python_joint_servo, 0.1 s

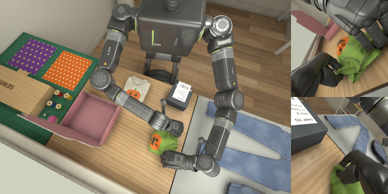R joints 85 8 -91 77 95 -53 -31, 473 122 16, 1 -3 -100, -6 100 -3, 0, tips 14 43 121, 16 58 125, 5 58 124, -13 53 122, -28 55 110. L joints 73 22 -58 48 103 -72 -89, 636 113 18, 19 -17 -97, 13 98 -14, 0, tips 16 -43 122, 20 -59 125, 4 -58 124, -13 -56 122, -27 -59 110. Torso joints 207. Base. Camera 613 -1 779, -36 -8 -93, -19 98 -1
right.servo_j([1.482, 0.142, -1.589, 1.342, 1.658, -0.922, -0.535])
right.gripper.move(0.000)
right.move_thumb(0.014, 0.043, 0.121)
right.move_index(0.016, 0.058, 0.125)
right.move_middle(0.005, 0.058, 0.124)
right.move_ring(-0.013, 0.053, 0.122)
right.move_little(-0.028, 0.055, 0.110)
left.servo_j([1.280, 0.387, -1.013, 0.842, 1.790, -1.262, -1.545])
left.gripper.move(0.000)
left.move_thumb(0.016, -0.043, 0.122)
left.move_index(0.020, -0.059, 0.125)
left.move_middle(0.004, -0.058, 0.124)
left.move_ring(-0.013, -0.056, 0.122)
left.move_little(-0.027, -0.059, 0.110)
torso.move(0.207)
base.move(0.000, 0.000, 0.000)

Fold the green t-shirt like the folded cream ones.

right.servo_j([1.501, 0.144, -1.603, 1.349, 1.677, -0.915, -0.531])
right.move_thumb(0.019, 0.069, 0.108)
right.move_index(0.020, 0.039, 0.117)
right.move_middle(0.005, 0.049, 0.121)
right.move_ring(-0.013, 0.052, 0.122)
right.move_little(-0.028, 0.055, 0.109)
left.servo_j([1.287, 0.389, -1.016, 0.851, 1.787, -1.266, -1.531])
left.move_thumb(0.019, -0.068, 0.108)
left.move_index(0.019, -0.041, 0.118)
left.move_middle(0.004, -0.052, 0.122)
left.move_ring(-0.013, -0.055, 0.122)
left.move_little(-0.027, -0.057, 0.110)
